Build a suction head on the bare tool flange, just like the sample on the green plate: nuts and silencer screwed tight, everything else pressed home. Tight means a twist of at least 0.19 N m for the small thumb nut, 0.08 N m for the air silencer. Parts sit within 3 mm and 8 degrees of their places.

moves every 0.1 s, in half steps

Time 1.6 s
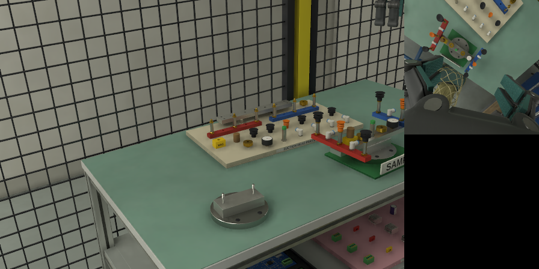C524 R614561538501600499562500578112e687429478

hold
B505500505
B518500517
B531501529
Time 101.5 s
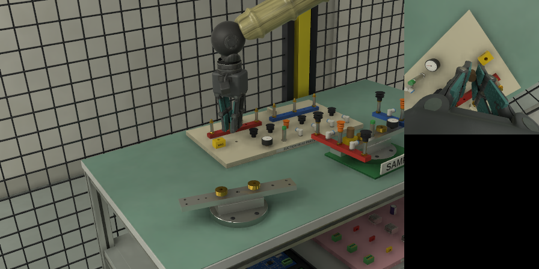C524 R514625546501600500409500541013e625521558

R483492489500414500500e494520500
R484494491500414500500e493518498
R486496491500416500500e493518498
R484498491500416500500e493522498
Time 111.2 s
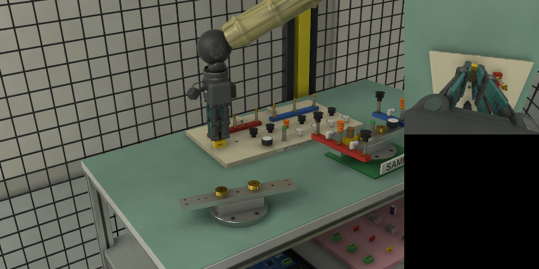C524 R505629541500600500481500598013e615522548

R498500501500602500500
R498498501501600502500e488480481
R498498501501602502500
R501498502501602502500
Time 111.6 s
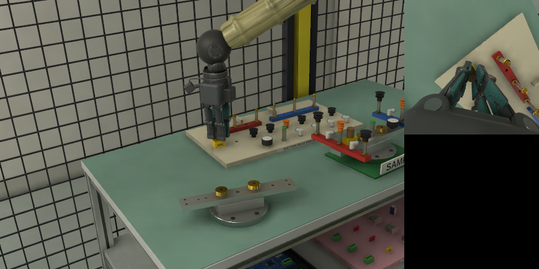C524 R505629541500600500555500583013e613517544

R501498502500602500500e489476476
R500500500500600500500
R498500501500602500500e487480473
R498498501502602499500
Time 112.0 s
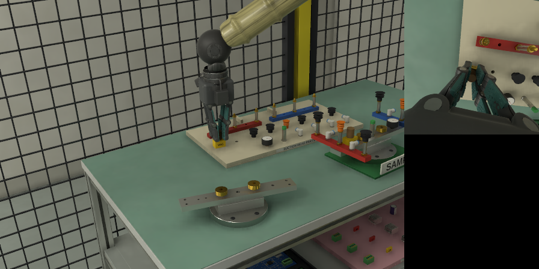C524 R505629541500600499595500531013e610513538

R498498501502602499500e486480469
R500498500503600501500
R501498502501598502500
R498498501501588502500e488482470
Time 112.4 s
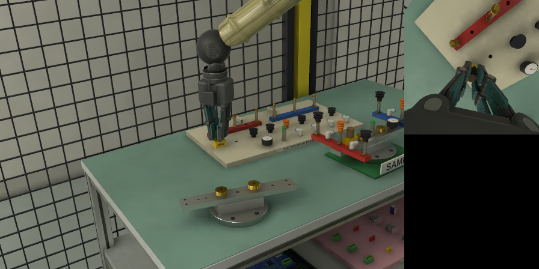C524 R505629541500600500586499448013e607508531

R498498501500574500500
R498498501500554500500
R500498500503536501514
R500498500503520501509
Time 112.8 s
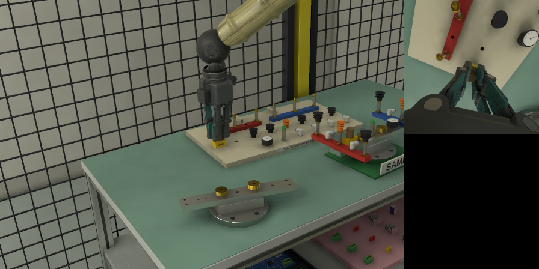C524 R505629541501600500556499417013e605506527

R500498500500502500500
R500500500500472500500
R500502500502442499500e511510524
R500500500502416499500
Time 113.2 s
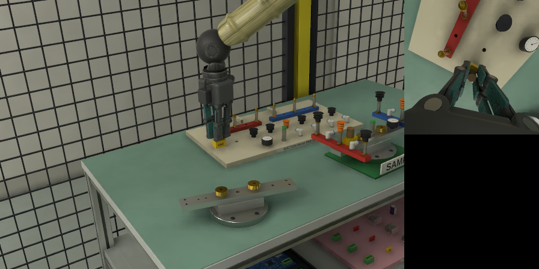C524 R505628541501600500565499424018e606507529

R500500500500400500500
R499500498500394500500e518520536
R500500500500394500500
R500500500500394500500
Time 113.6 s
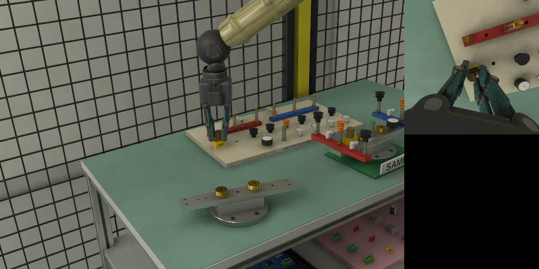C524 R505629541500600500600500499022e609511536

R500500500500392500500e513522529
R501500497502392499500e514526531
R502500499502394499500
R500500500500394500500
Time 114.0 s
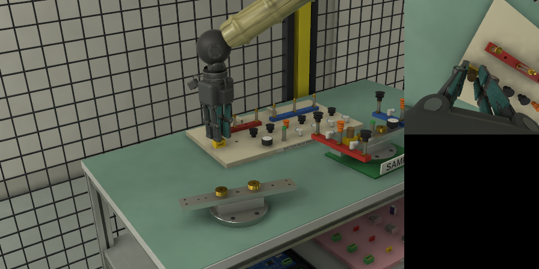C524 R505628541500600501569499572022e612516542

R500500500500392500500e513526527
R499500498500392500500
R500500500500394500500e511524522
R501502497502394499500
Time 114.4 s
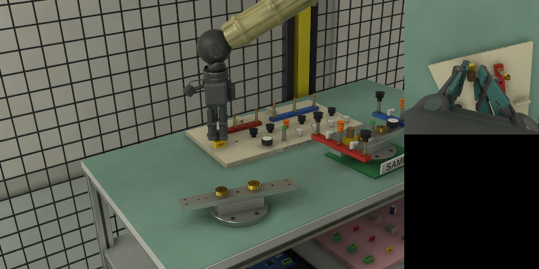C524 R505628541500600500495500600022e615521547

R499500498502392499500e509526518
R500498500500394500500
R501502502500398500500
R499500498500398500500e507520512
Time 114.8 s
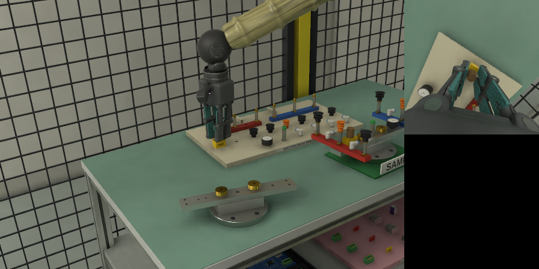C524 R505629541499600500425500566022e616526551

R499500498502398499500
R502500499502400499500e505524513
R500500500500398500500
R500500500500406500500
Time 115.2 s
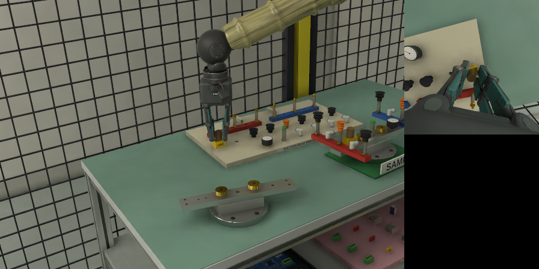C524 R505628541500600500400500505022e618530553

R499500498500418500500e502514506
R499498498500436500500
R502500499500458500478
R502500499500476500500
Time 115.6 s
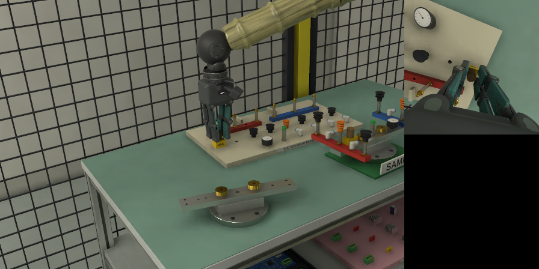C524 R505629541500600499413499451022e618532554

R500500500500490500500
hold
R500500500500500500500
hold
hold
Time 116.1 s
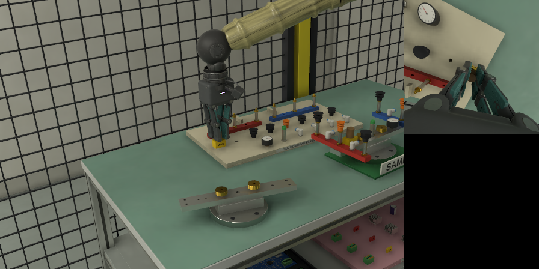C524 R505629541500600499417499445013e618533554

R499500498500528500500e500502500
R499500498500558500500
R500500500500580500500
R500500500500594500500e495486493
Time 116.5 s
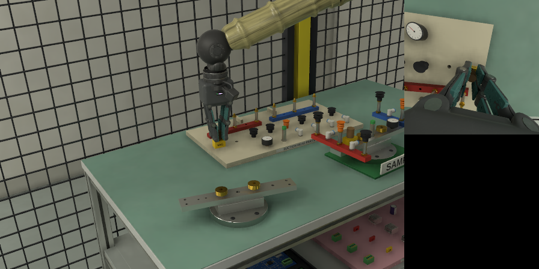C524 R505629541500600499402500480013e618531554

R500500500500602500500
R500500500500602500500e496482491
R500500500500602500500
R500500500500602500500e493480488
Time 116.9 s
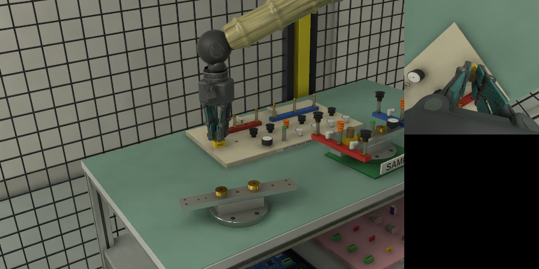C524 R505629541500600499415500553013e617527552

R500500500500602500500
R500500500500602500500e492480486
R500500500500604500500
R500498500500606500500e491476482
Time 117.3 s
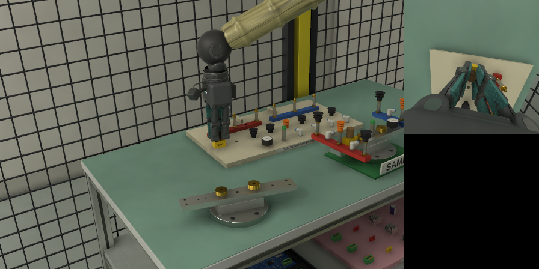C524 R505629541500600500477500597013e615523548

R500498500500606500500
R500498500500608500500e490476480
R500498500500608500500
R500500500500608500500e489478476
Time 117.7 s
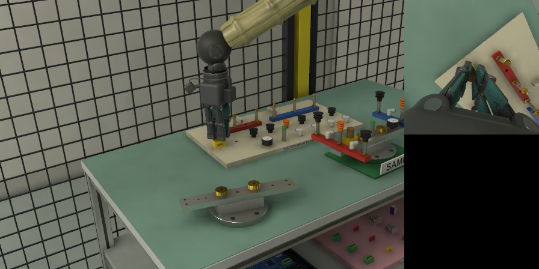C524 R505629541500600500547500588013e613517544

R500498500500606500500
R498498501502606499500e487478473
R498498501502608499500
R500498500501608502500
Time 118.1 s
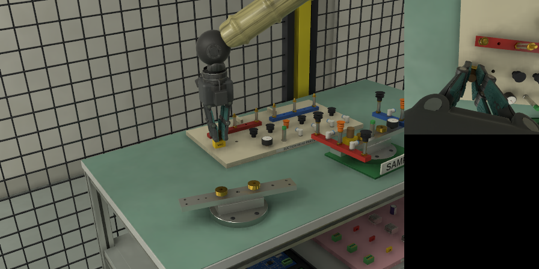C524 R505629541501600500598499517013e610513538

R501498502501608502500e488476470
R501498502500608500500
R499498503500598500500
R498498501500586500500e487484471
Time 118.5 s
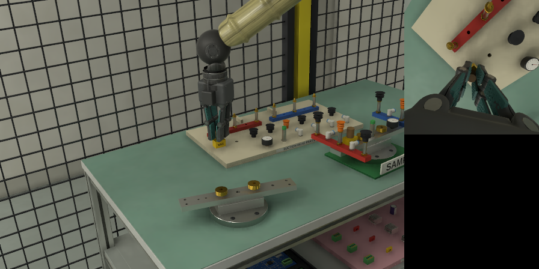C524 R505629541501600499586499449013e607508531

R500498500503566501500
R500498500503544501514
R500498500500526500509
R500500500500512500500
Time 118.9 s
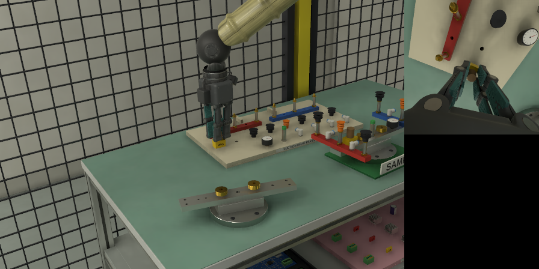C524 R505629541501600499555499416027e605506527

R500502500502484499500e504506509
R499500498502454499500
R500500500500426500500
R500500500500406500500
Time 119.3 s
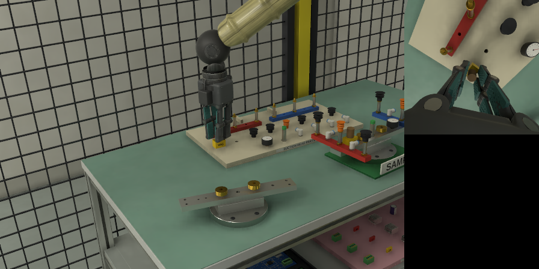C524 R505629541501600500578500437022e607508530

R502500499500396500500e515522537
R502500499500392500500
R500500500500392500500e516524535
R499500498500394500500
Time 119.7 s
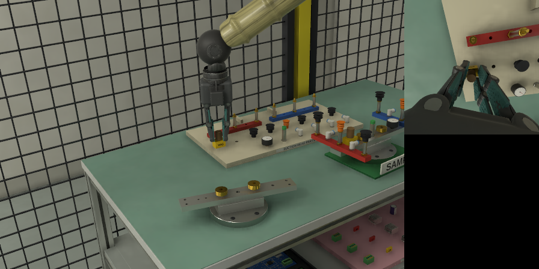C524 R505629541500600500599500512022e610512538

R499500498502394499500e514526531
R500500500502392499500
R500500500500392500500
R502502499500394500500e509526524
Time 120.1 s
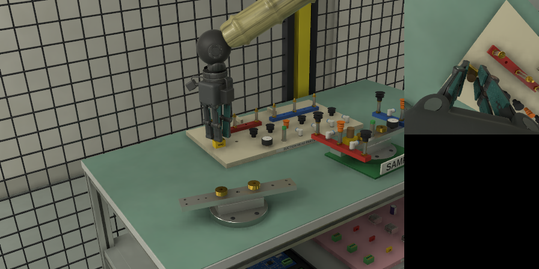C524 R505629541500600501567500574022e613517544

R501500497500394500500
R500500500500394500500e509528522
R500500500502392499500
R500500500502392499500e509524518
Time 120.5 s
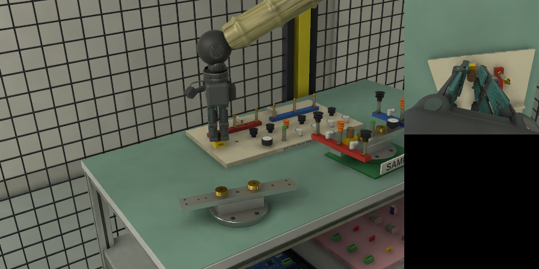C524 R505629541500600500493500600022e615523548

R499498498500394500500
R502502499500396500500
R500500500500398500500e507520512
R499500498502398499500
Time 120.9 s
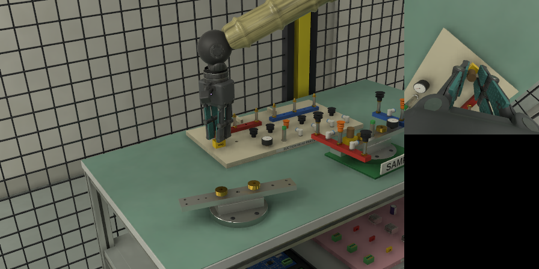C524 R505629541499600500418500557022e617527552

R500500500502398499500e509520512
R499498498500398500500
R500500500500404500500e506520510
R501502497500414500500
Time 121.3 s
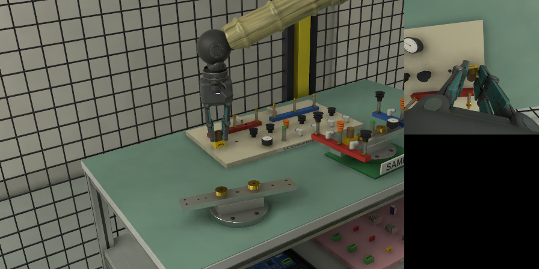C524 R505628541500600500400500493022e618531554

R501500497500428500500
R500498500500448500500e502512506
R500498500500468500478
R500500500500486500500
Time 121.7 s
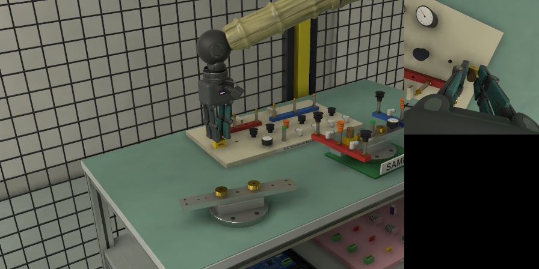C524 R505629541500600499415499448022e619534555

R500500500500496500500
hold
hold
hold
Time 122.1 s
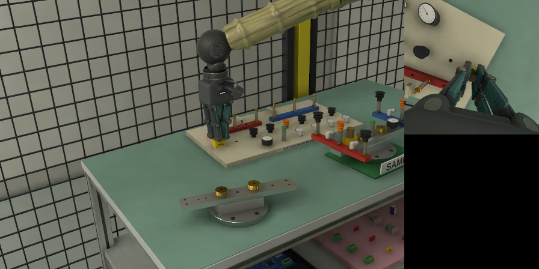C524 R505629541500600499417499445013e619534555

hold
R500500500500528500500
R499500498500558500500
R499500498500582500500e488464481
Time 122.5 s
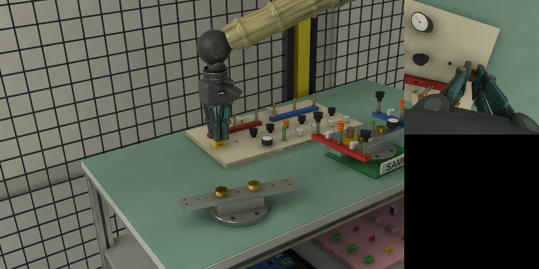C524 R505629541500600499410499457013e618532554

R500500500500596500500
R500500500500602500500
R500500500500602500500e492478486
R500500500500602500500
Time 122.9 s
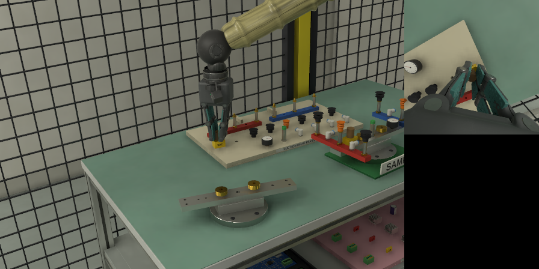C524 R505629541500600499407500537013e616525550

R500500500500604500500e492480486
R500500500500606500500
R500500500500608500500e490476480
R500500500500608500500
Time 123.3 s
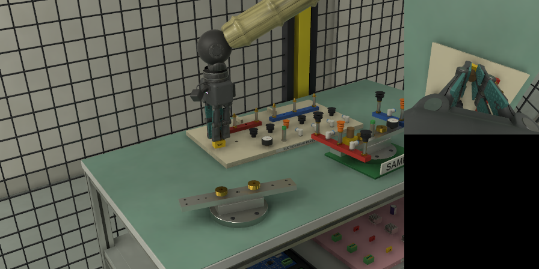C524 R505629541499600499452500588013e614520546

R500500500502608499500e489476476
R500500500502608499500
R501500502500608500500
R501500502500608500500e487478473
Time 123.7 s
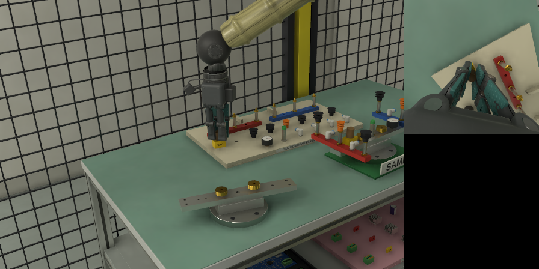C524 R505629541500600500531500595013e611515541

R501500502500608500500
R498500501500608500500e488476468
R498500501501610502500
R498500501503600501500e485480467
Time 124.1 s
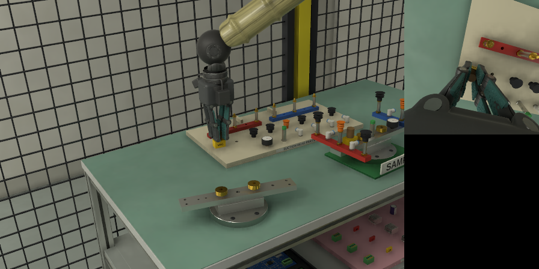C524 R505629541500600499591500542013e608510534

R498500501502584499500
R500500500500564500500
R500500500501544502500
R500500500503524501500
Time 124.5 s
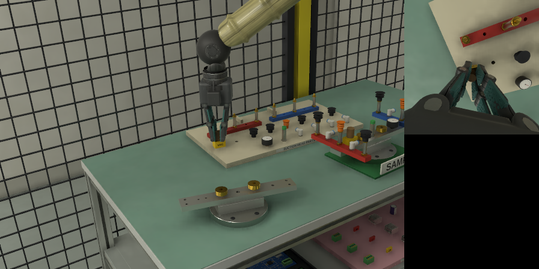C524 R505629541500600500598500482013e606507530

hold
hold
R499500503500516500500
R499500503500532500500
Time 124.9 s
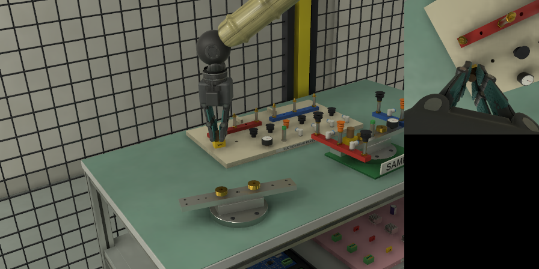C524 R505629541501600500597499477013e606507528

R498500501501534502500e497494493
R500500500501532502500
R498500501500530500500
R498500501502524499500
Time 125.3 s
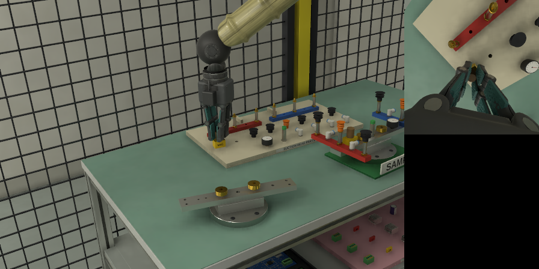C524 R505629541500600499589499454013e605506526

R500500500503514501500
hold
hold
R499500503500500500514
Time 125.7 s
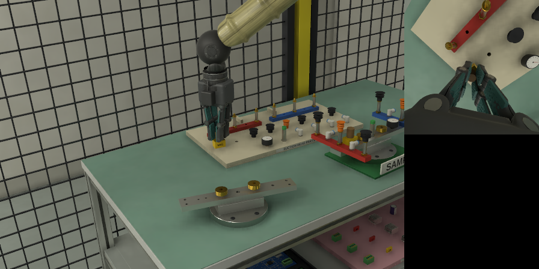C524 R505629541500600500584500446013e604505525

R498500501500500500511
R500500500
hold
R502496499
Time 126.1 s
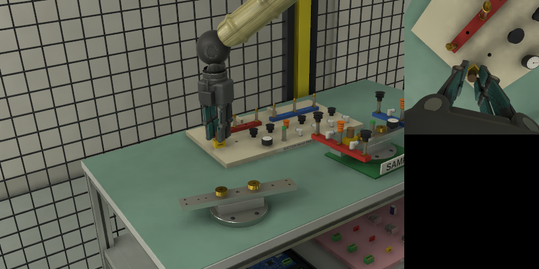C524 R505629541500600500584499446024e604506525

R499486498
R500472500
R504456499
R511448502500494500500e522464507
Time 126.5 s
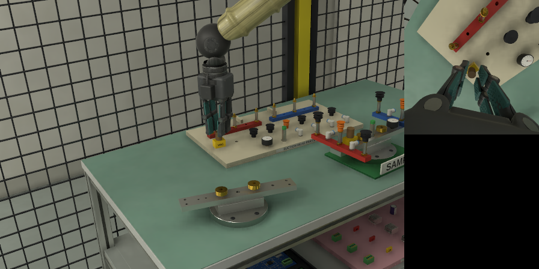C524 R505624541500600500584500446024e606502525

R537456507500480500500e537454522
R566468515500464500500e553446537
R588480522500454500500e566444549
R599488524499446498500e576450556
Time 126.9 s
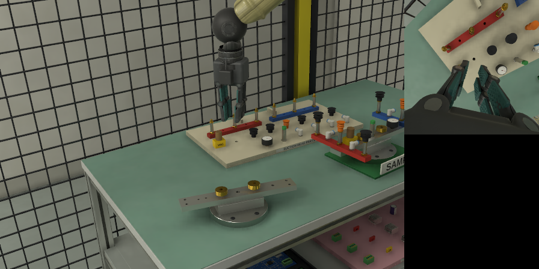C524 R515616544500600500593500463024e617490532

R604494524499444498500e577458560
R604500524499444498500e579466559
R606506523501444497500e578474558
R603512522501444497500
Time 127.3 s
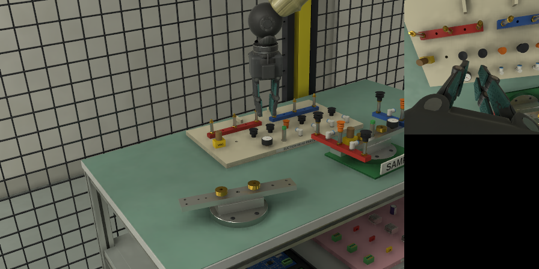C524 R537616549500600500600500505024e634482545

R597516522499448498500
R585522520499454498500
R559524514499468498500
R532522505499482498500
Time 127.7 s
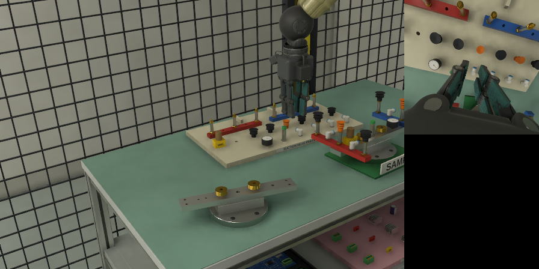C524 R558620554500600500591500542024e647480554

R511512502e506510510
R502504499e502506506
Re501502502
hold
